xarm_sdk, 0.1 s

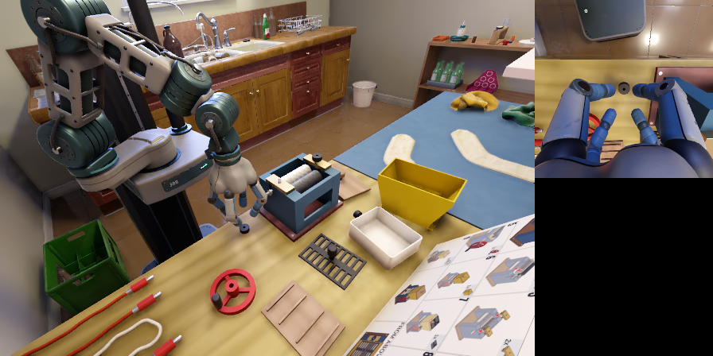R 418 33 79, 0 0 -100, 80 59 0, 46, tips 0 -32 158, 33 0 158, 0 33 158, -32 0 158. Base. Camera 816 -230 524, -59 55 -60, 73 68 -10
arm.set_servo_cartesian([418.5, 32.8, 79.3, 179.9, -0.1, 126.4])
arm.set_gripper_position(243)
arm.move_thumb(0.0, -32.3, 157.7)
arm.move_index(32.6, 0.0, 157.6)
arm.move_middle(0.0, 32.6, 157.8)
arm.move_ring(-32.4, 0.0, 157.6)
base.move(0.0, 0.0, 0.0)

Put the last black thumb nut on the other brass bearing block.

arm.set_servo_cartesian([418.5, 32.8, 64.2, 179.8, -0.2, 126.4])
arm.set_gripper_position(244)
arm.move_thumb(0.0, -32.1, 157.6)
arm.move_index(33.0, 0.0, 157.6)
arm.move_middle(0.0, 33.1, 157.7)
arm.move_ring(-32.5, 0.0, 157.8)
